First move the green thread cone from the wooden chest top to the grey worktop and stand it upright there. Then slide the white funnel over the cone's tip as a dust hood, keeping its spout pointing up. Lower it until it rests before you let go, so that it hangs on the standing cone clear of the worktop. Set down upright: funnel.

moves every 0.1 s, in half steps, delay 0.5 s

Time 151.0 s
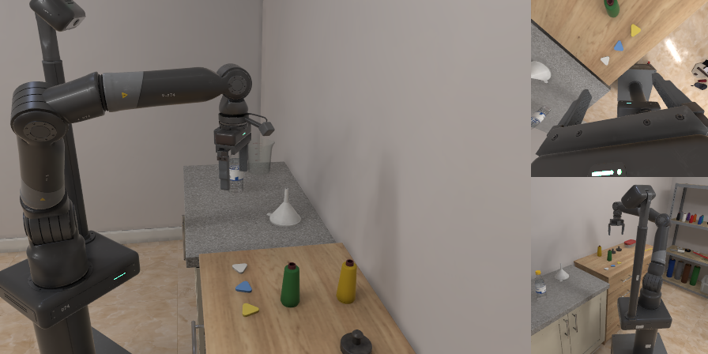C522 R483598487501600501470501405110e386553463

hold
R505512497498500496500
R513532495495502491460
R523554493494506483460
R531570491490508476462
R537576488487508471500
R538576487485508467500
R538574487486510464500
R537572485486512464500
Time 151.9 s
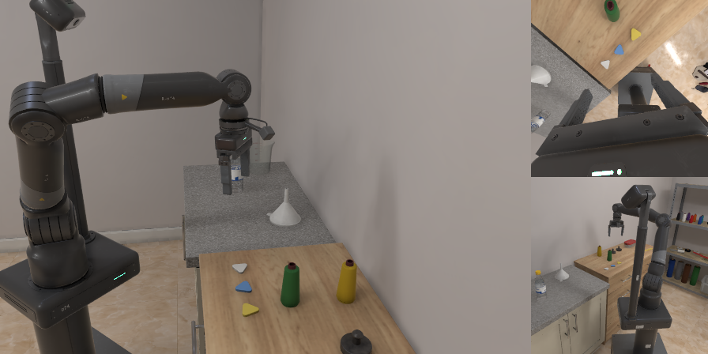C522 R485602486505600498469500405102e385553463

R537572485484510465500
R539572484484510465500e510488533
R537572485486508469500e522494529
R537568485490508472500e532498526
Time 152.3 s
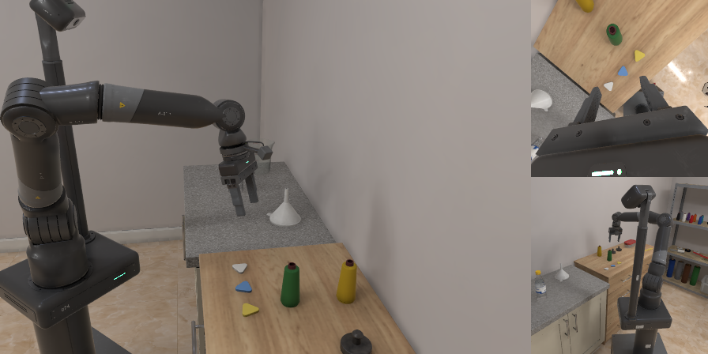C522 R492618484525596488463498407068e382552464

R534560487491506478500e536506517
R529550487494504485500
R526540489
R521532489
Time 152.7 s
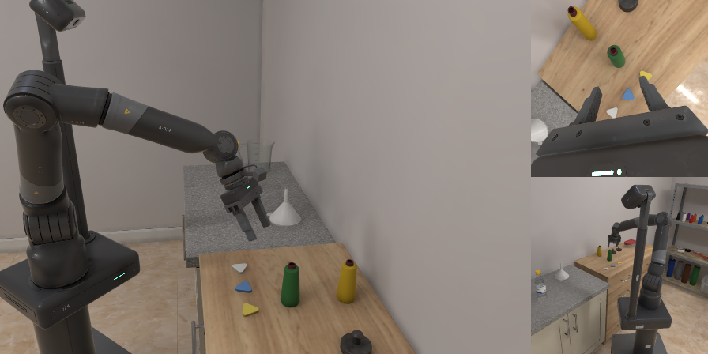C522 R500633480546586476456499410068e381549469

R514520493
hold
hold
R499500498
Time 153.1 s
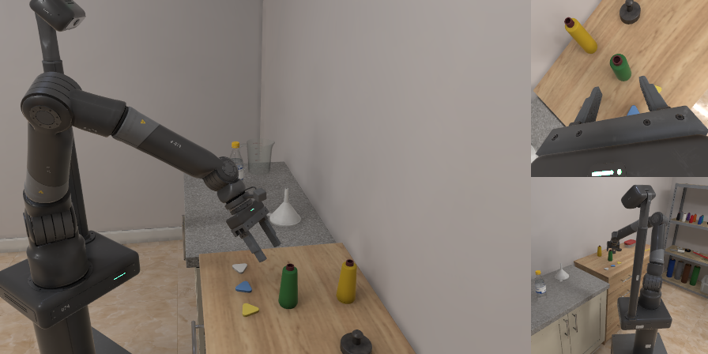C522 R507645478556577470452500412068e389550472

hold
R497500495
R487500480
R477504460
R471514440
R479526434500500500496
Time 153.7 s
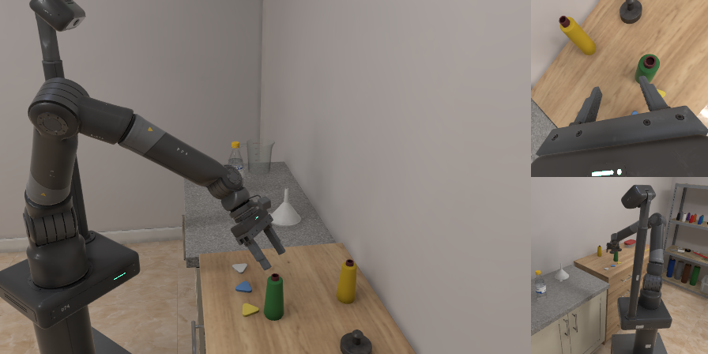C522 R510648476556577470452500412068e393552470

R503542445
R525552462500500500496e537536458
R535552477e545542461
R533544481
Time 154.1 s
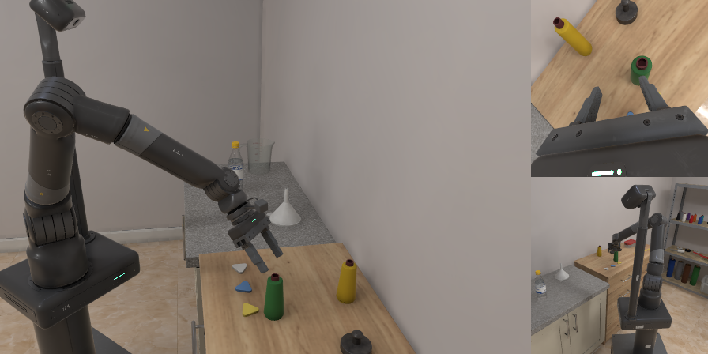C522 R507649472556577470452500412068e390552470

R525532487499500498496
R519522488
R511512494500500500496
hold
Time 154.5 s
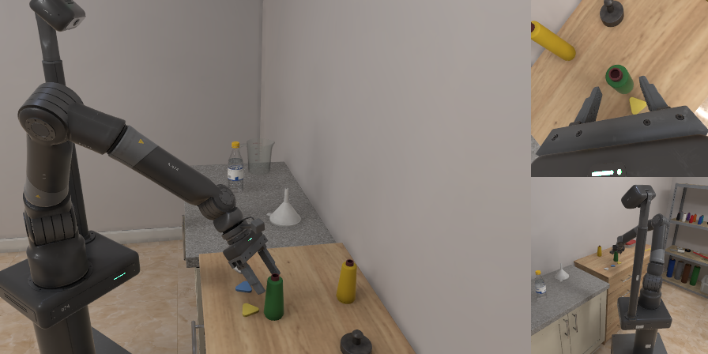C522 R507657461556577470452500412068e392555464

R500500500500500500496
hold
R498498501500500500496
hold
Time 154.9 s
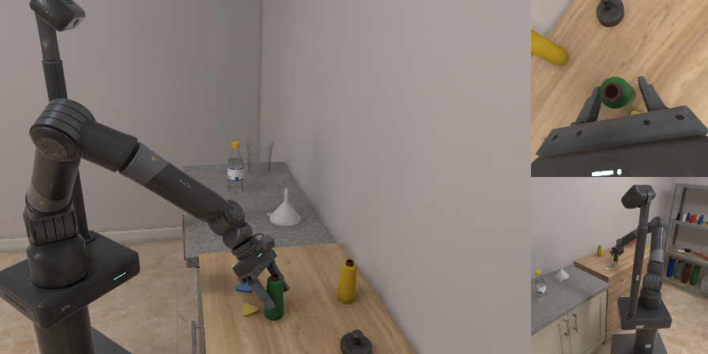C522 R513664458556577470452500412064e399561459

R500498500500500500496
hold
R500500500500500500496
hold
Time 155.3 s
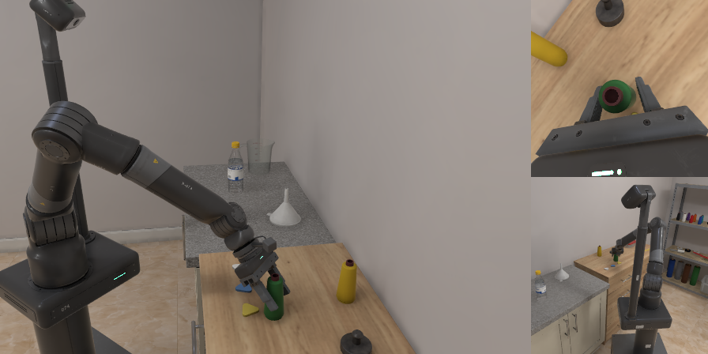C522 R513665458556577470452500412056e399562459

R500500500500500500496
hold
R500500500500500500496
R500496500500500500505
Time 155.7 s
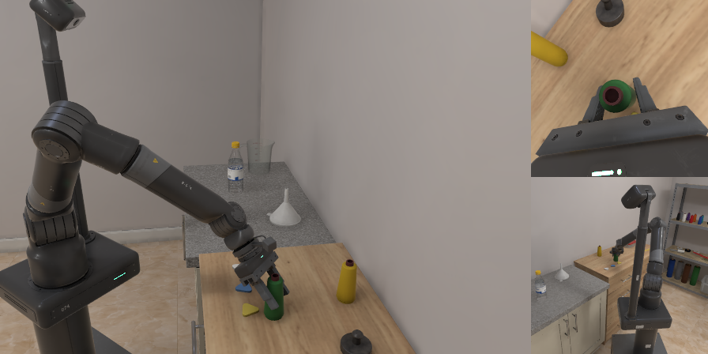C522 R513665458556577470452500412048e399562459

R500478500
R500456500
R500438500
R500428500e470478511
R500424500e466480508
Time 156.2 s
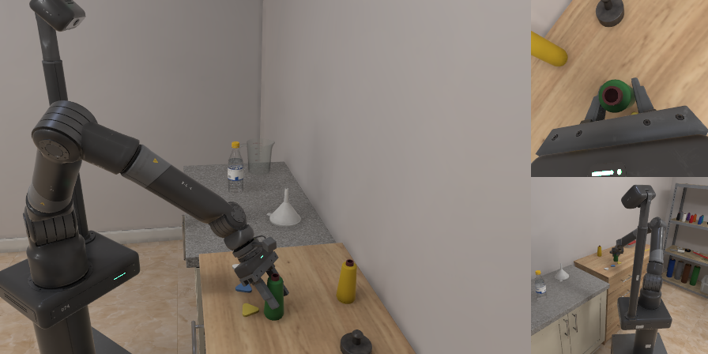C522 R513665458556577470452500412043e399562459

R502424499e469480509
R500430500e473482509
R500436500e478486509
R500448500e481490507
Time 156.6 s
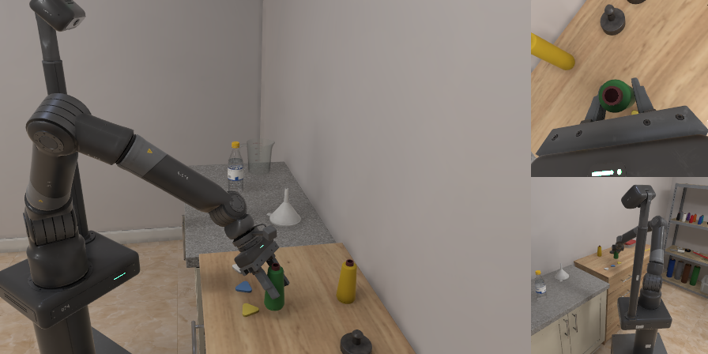C522 R513655458556577470452500412043e396559461

R502458499e487492505
R500476500e492496502
R500490500e496498502
R500498500499500498500
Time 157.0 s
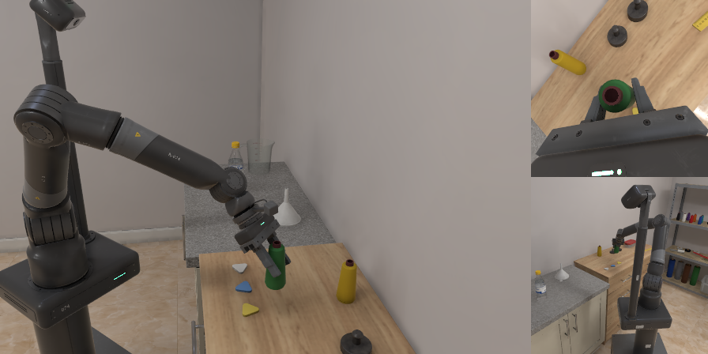C522 R513640458556577470452500412043e390555463

hold
hold
R501500524500498500500
R503500550500496500500
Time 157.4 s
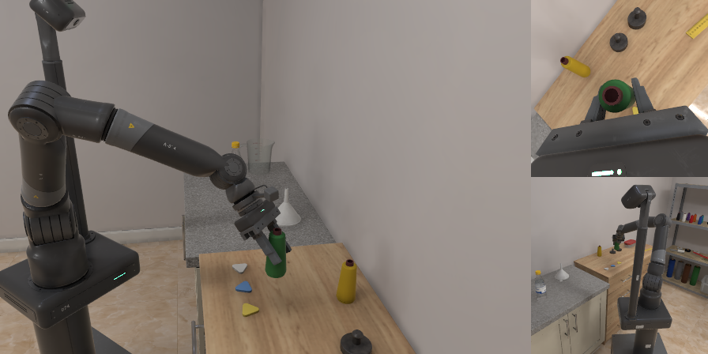C522 R513633458556577470452500412043e387553464

R506500578500492500500
R506500589500490500500e515496521
R507498605500488500500
R507500614501486502500
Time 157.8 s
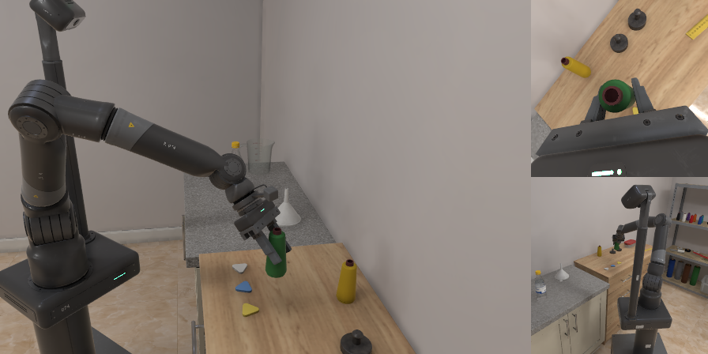C522 R513633458556577470452500412043e386553465

R509500617501484502500
R509500617500484500500
R509498617500484500500e528504524
R507498618500482500500e531506520
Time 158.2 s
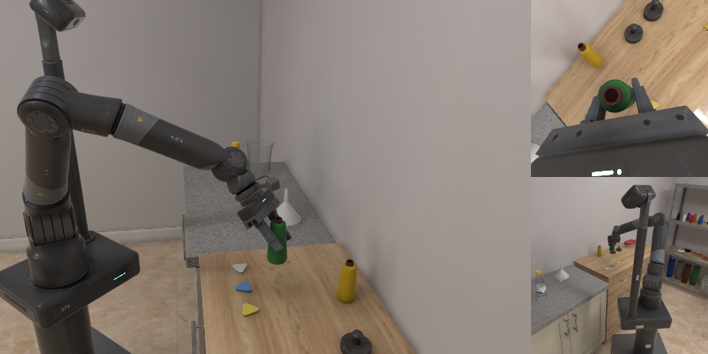C522 R514633474558577473457500410043e388551469

R508500615500482500500e534510518
R507498618500480500500
R509500617502480499500
R507500618502480499500
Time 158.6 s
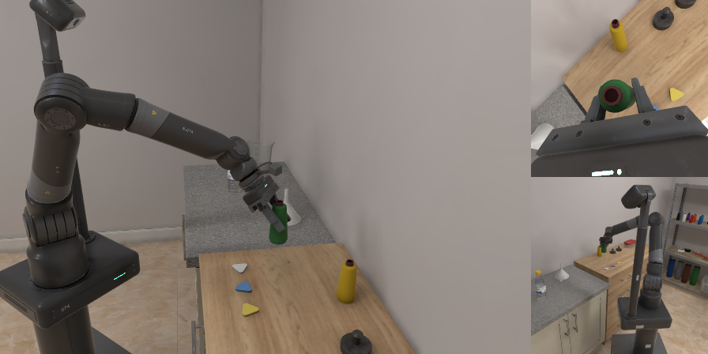C522 R516633498560577479468500405043e393551475

R507500618500480500500
R507498618500480500500e548520527
R509498617500480500500e550524528
R509498617502480499500e551526532
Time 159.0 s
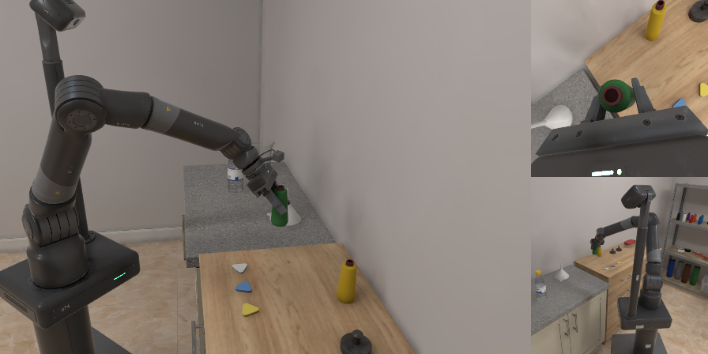C522 R518633522562577487480500402043e400552479

R508498620502480499500e549526538
R507500618500480500500e549528542
R507498618500480500500e548530545
R506498616500480500500e547532548
